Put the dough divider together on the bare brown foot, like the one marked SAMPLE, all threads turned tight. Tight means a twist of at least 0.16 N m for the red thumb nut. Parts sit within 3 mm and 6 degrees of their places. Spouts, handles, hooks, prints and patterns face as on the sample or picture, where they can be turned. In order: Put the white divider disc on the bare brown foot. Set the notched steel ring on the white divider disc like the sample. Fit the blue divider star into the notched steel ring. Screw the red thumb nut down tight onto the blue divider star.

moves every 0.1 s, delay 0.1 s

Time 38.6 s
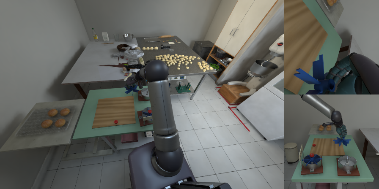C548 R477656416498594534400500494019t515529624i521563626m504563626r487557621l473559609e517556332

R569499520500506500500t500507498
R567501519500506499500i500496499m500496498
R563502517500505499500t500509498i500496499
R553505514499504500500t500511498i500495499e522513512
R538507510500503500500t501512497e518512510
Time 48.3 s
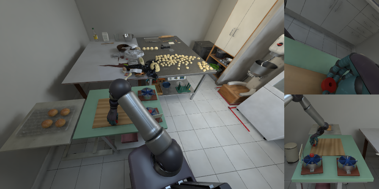C548 R444694346500600500481500402023t515528624i521566625m504566625r487562622l473564610e477575326

R501499499i499480493l500499500
R501496499
R502491499t503530488
R502482499500497500500t503525491i500482495m500491497
R502471499500493500500t502517495i500486496m500493498e498486488
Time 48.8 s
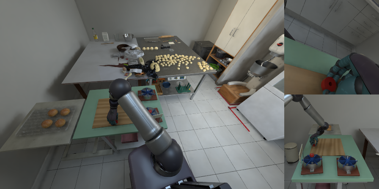C548 R444693346500600500481500402022t515529624i521567625m504566625r487560622l473563610e477575326

R501463499500488500500i499487496e495484482
R500458499500483500500t501516495e490485476
R500456499500480500500t501516496i499488497m500494498e489486475
R501455499500478500500t501517495e487488473
R501455500500477500500t502521493i500486496m501493497e489488475
